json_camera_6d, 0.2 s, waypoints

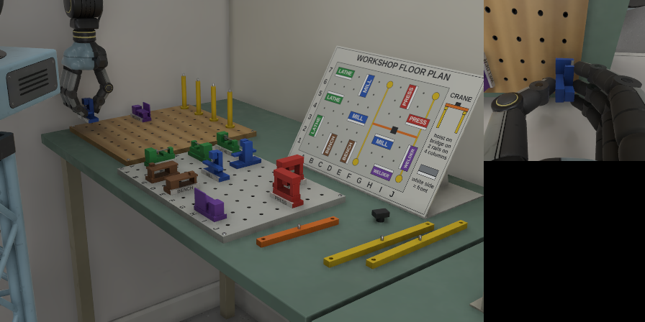R -421 -150 1767, -4 95 32, -81 16 -57, 23, tips 0 -24 176, 30 22 178, 0 22 178, -30 22 178. Camera 539, 0 -94 -35
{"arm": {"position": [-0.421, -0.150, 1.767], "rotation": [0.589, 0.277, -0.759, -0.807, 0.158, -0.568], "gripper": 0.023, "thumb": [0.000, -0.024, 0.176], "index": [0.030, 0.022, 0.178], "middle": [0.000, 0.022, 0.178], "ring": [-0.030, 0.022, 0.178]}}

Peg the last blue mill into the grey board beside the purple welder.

{"arm": {"position": [-0.415, -0.179, 1.749], "rotation": [0.553, 0.287, -0.782, -0.832, 0.141, -0.536], "gripper": 0.008, "thumb": [0.000, -0.013, 0.172], "index": [0.030, 0.016, 0.176], "middle": [0.000, 0.018, 0.177], "ring": [-0.030, 0.016, 0.176]}}
